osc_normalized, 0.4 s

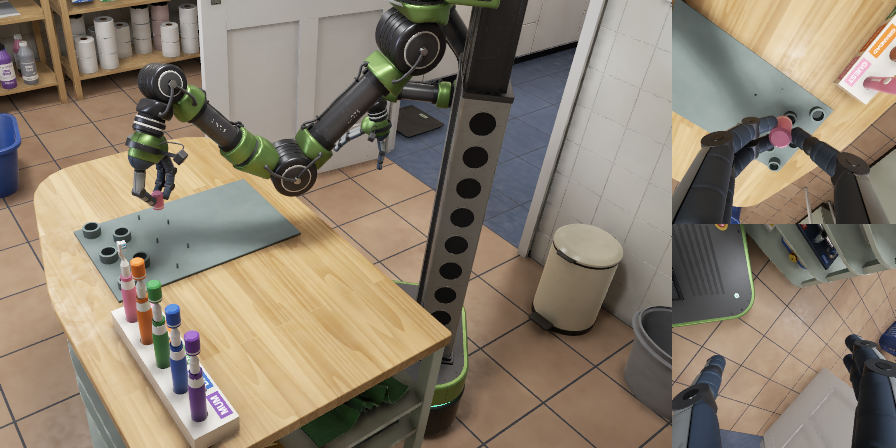R 185 -219 760, 37 0 -93, 93 0 37, 126, tips 0 -75 146, 12 74 147, -12 74 147. L 559 502 1029, -2 -7 -100, 31 95 -7, 13, tips 0 15 144, 12 -15 146, -12 -16 146. Base. Camera 103 1579 1806, 6 -80 -59, -99 -12 6

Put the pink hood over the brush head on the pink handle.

[0.000, 0.002, 0.001, 0.000, 0.000, 0.000, -1.00, 0.000, 0.000, 0.000, 0.000, 0.000, 0.000, 0.000, 0.000, 0.000, -0.002, 0.547, 0.258, 0.002, 0.010, 0.118, 0.99, 0.000, 0.000, 0.000, 0.000, 0.000, 0.000, 0.000, 0.000, 0.000, 0.000, 0.000, 0.000]
